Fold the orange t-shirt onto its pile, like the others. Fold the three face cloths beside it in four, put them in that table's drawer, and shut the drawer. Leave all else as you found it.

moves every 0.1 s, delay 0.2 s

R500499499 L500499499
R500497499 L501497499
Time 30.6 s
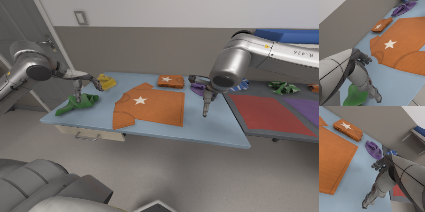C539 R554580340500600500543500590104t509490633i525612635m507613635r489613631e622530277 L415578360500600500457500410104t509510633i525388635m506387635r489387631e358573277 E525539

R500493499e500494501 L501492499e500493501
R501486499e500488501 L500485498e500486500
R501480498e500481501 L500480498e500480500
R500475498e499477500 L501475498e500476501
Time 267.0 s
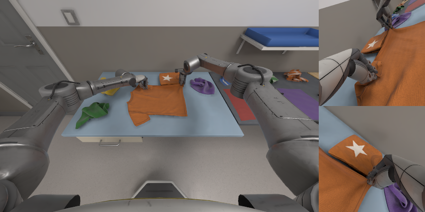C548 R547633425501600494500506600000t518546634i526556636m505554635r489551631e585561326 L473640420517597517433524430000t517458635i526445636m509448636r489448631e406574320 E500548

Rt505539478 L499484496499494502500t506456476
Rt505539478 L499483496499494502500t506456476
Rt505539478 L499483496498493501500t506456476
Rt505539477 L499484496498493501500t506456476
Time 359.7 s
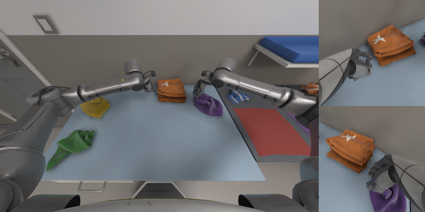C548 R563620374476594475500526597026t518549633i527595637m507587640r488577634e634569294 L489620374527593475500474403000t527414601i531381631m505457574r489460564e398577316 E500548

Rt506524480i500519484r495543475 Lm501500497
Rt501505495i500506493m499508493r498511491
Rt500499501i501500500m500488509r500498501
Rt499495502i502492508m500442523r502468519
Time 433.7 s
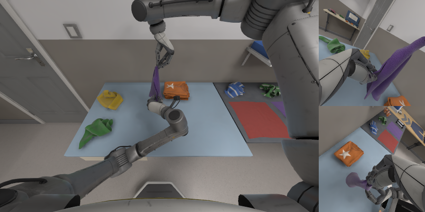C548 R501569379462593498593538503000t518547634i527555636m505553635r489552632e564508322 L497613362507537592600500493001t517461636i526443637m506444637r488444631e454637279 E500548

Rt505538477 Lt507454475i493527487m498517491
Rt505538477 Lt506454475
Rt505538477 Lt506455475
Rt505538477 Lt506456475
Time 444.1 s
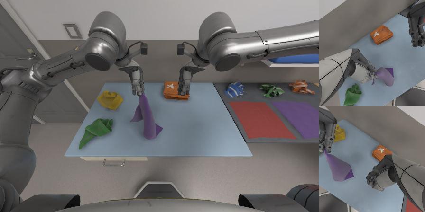C548 R527579334489593465492534594000t518546632i526557636m506553635r489555631e621516301 L481579335511593465492465407000t517456635i526445636m506448636r488449631e391557315 E500548

Rt500501500 Lt506458476
Lt506458476
Lt506458476
Lt506458476
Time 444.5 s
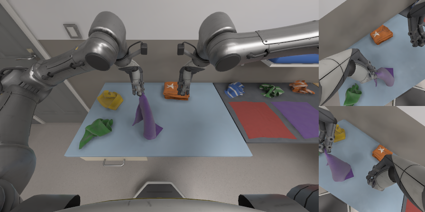C548 R527579334489593465492534594000t518547632i526557636m506553635r489555631e621516301 L481579335511593465492465407000t517456635i526445636m506448636r488449631e391557315 E500548

Rt500501500 Lt506458476
Lt506458476
Ri499497499 Lt506458476
Lt506458476
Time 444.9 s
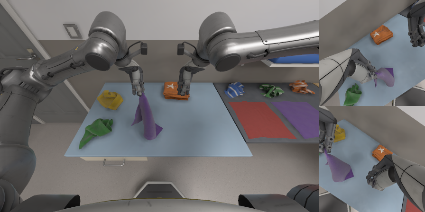C548 R527579334489593465492534594000t518547632i526557636m506553635r489555631e621516301 L481579335511593465492465407000t517456635i526445636m506448636r488449631e391557315 E500548

Rt500501500 Lt506458476
Lt506458476
Lt506458476
Lt506458476
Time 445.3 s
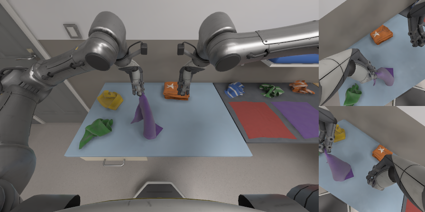C548 R527579334489593465492534594000t518547633i526557636m506553635r489555631e621516301 L481579335511593465492465407000t517456635i526445636m506448636r488449631e391557315 E500548

Lt506458476
Lt506458476
Lt506458476
Lt506458476
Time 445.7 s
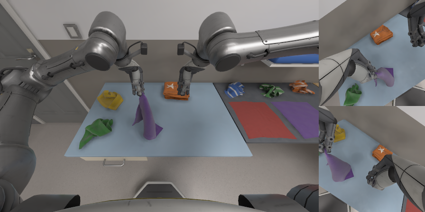C548 R527579334489593465492534594000t518547633i526557636m506553635r489555631e621516301 L481579335511593465492465407000t517456635i526445636m506448636r488449631e391557315 E500548

Lt506458476
Lt506458476
Lt506458476
Lt506458476
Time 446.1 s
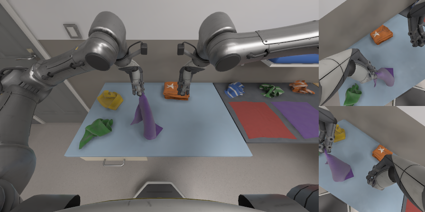C548 R527579334489593465492534594000t518547633i526557636m506553635r489555631e621516301 L481579335511593465492465407000t517456635i526445636m506448636r488449631e391557315 E500548

Lt506458476
Lt506458476
Lt506458476
Lt506458476
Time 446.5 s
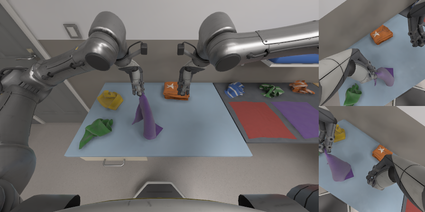C548 R527579334489593465492534594000t518547633i526557636m506553635r489555631e621516301 L481579335511593465492465407000t517456635i526445636m506448636r488449631e391557315 E500548

R500495498 L500495498t506458476
R500488498e499490500 L500488498t506458476e501488501
R500480499e499482501 L500480499t506458476e501481501
R500474499e499477501 L500474499t506458476e501476501
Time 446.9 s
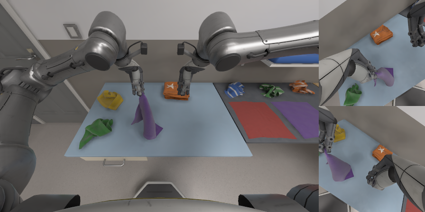C548 R527578334489593465492534594000t518547633i526557636m506553635r489555631e621514300 L481578334511593465492465407000t517456635i526445636m506448636r488449631e391555315 E500548

R500474499e499477501 L500474498t506458476e501476501
R500474499e499477501 L500474499t506458476e501476501
R499475499e499478501 L500475499t506458476e501478501
R499479499e499481502 L499479499t506458476e501481501
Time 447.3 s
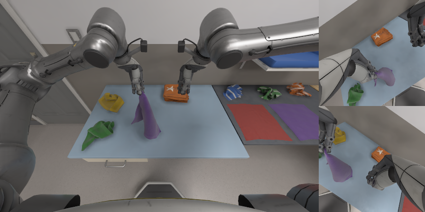C548 R527577334489593465492534594000t518547633i526557636m506553635r489555631e621513300 L481577334511593465492465407000t517456635i526445636m506448636r488449631e391553316 E500548

R500481499e499482502 L499481499t506458476e501482500
R500479499e499481502 L500479499t506458476e501480500
R500480498e499481502 L500480499t506458476e501481500
R500486498e499485503 L500486498t506458476e500486500
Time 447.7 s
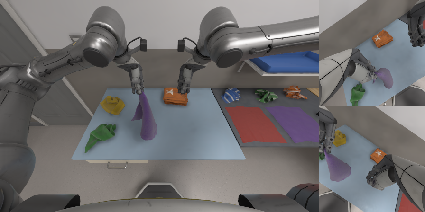C548 R527577334489593465492534594000t518547633i526557636m506553635r489555631e621514300 L481577334511593465492465407000t517456635i526445636m506448636r488449631e391555315 E500548

Lt506458476
Lt506458476
Lt506458476
Lt506458476
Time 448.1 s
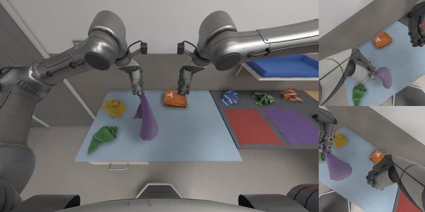C548 R527579334489593465492534594000t518547633i526557636m506553635r489555631e621515301 L481579334511593465492465407000t517456635i526445636m506448636r488449631e391556315 E500548

Lt506458476
Lt506458476
Lt506458476
Lt506458476
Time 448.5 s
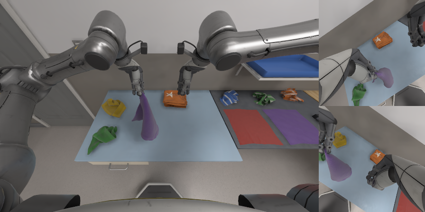C548 R527579334489593465492534594000t518547633i526557636m506553635r489555631e621515301 L481579334511593465492465407000t517456635i526445636m506448636r488449631e391556315 E500548

Lt506458476
Lt506458476
Ri499498499 Lt506458476
Lt506458476
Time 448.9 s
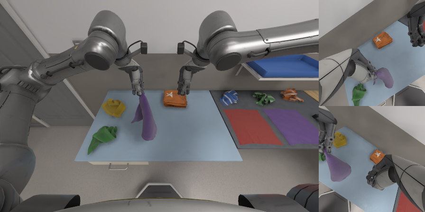C548 R527579334489593465492534594000t518547633i526557636m506553635r489555631e621515301 L481579334511593465492465407000t517456635i526445636m506448636r488449631e391556315 E500548

Lt506458476
R501500499t500498500i499500500m500503500r500502500 L500499499500502501500t506458476
R502501500501499501500t498488501i502509501m501510501r500510500 L500499500500506501500t506458476e500494500
R503503502501498502500t496479501i501517501m501523503r500518501 L500499500500510501500t506458476e496489498
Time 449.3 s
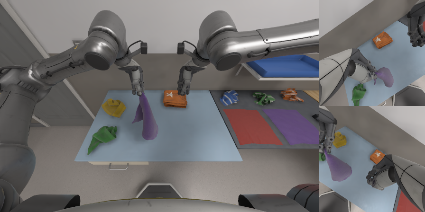C548 R527579334489593465492534594000t518547633i526557636m506553635r489555631e621515301 L481578334511593465492465407000t517456635i526445636m506448636r488449631e391556315 E500548

R504504503501497503500t496479501i501519500m500515500r500514500 L500499500500513501500t506458476e497489498
R504505503502497504500i499512499m500512499r500510500 L499498501500515501500t506458476
R504505503502497504500t499495500i498505499r500506499 L499499501500516501500t506458476
R504505504501497504500 L500499501500516501500t506458476
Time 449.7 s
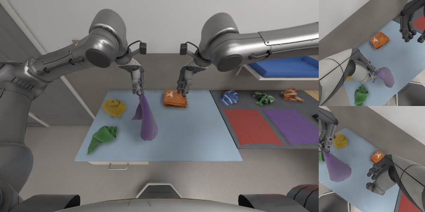C548 R528580335487593466489533594026t515530634i527572637m507571637r489570632e623517300 L481578335504593464481465408000t517456635i526445636m506448635r488449631e390552315 E500548

R504505504501497504500i499500500 L500499500500516502500t506458476
R503506504502497504500m500501500 L499499500500516502500t506458476
R503506504502497503500t500501500i500499499 L499499500500516502500t506459476
R503506504502497503500 L500499501500515501500t506459476
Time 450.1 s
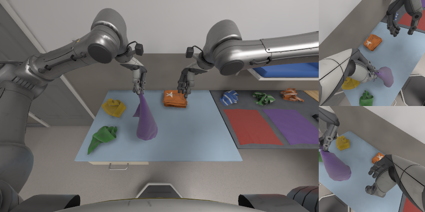C548 R530583338483593467482530594035t514525634i525577636m506575635r489576631e628521297 L480578336492593464458464417000t518455634i526445636m506450635r488449631e391552315 E500548

R503506504502497504500 L500499501499515501500t506459476
R502507504502497504500 L499499500499516502500t506459477
R502507504501497504500 L499498500500516502500t506459477
R502507504501497504500 L500499500500516501500t506459477
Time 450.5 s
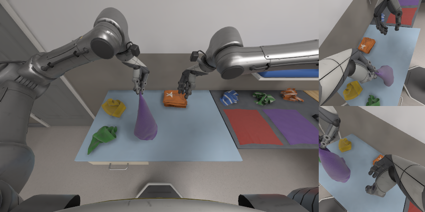C548 R531586340480593469476526594034t514526634i525576635m506576635r489576631e630525295 L479578337482592466441462429000t518455634i527445636m506450635r488449631e392552316 E500548

R501506505502497503500 L500499501500516501500t506459477
R501506505502497503500 L499499500500516502500t506459477
R500507504502496504500 L498499500500515502500t506459477
R500508504501496504500 L499499500500515501500t506459477
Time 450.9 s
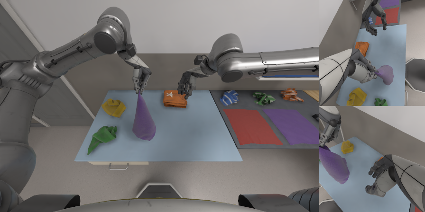C548 R531589343477592470470523593034t514526634i525576635m506576635r489576631e632528295 L479578337472592472427461445000t518455634i527445636m506450635r488449631e394553317 E500548

R500508505501496504500 L499499500501516501500t506459477
R500508506501496504500 L499499500501516501500t506459477
R499509506500496504500 L499499501501516501500t506459477
R499509506500496504500 L499499501501516500500t506460477
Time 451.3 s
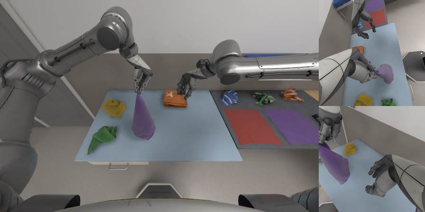C548 R531592345473591470463519591034t514526634i525576635m506576635r489576631e633532294 L478578338464591480417459462000t518454634i527444636m506450635r488449631e396553318 E500548

R499510506500496504500 L498499500500516500500t506460477e504499502
R499510506500496504500 L498499500500515501500t506460477e499490501
R498510506501496504500 L498499500501515501500t506460477
R498510506501495504500 L498499500501516501500t506460477
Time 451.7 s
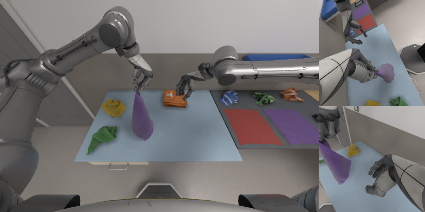C548 R531596348470590468457518589034t514526634i525576635m506576635r489576631e633535295 L478578339461591488411459480000t518454634i527444636m506450635r488449631e397553319 E500548

R498510506500495504500e495506507 L498499500501516500500t505460477e503499502
R498510507500496504500 L498499501501515500500t505460477
R498510506501496504500 L498499501501515501500t505460477
R498509506501496504500 L498499500501516501500t505460477
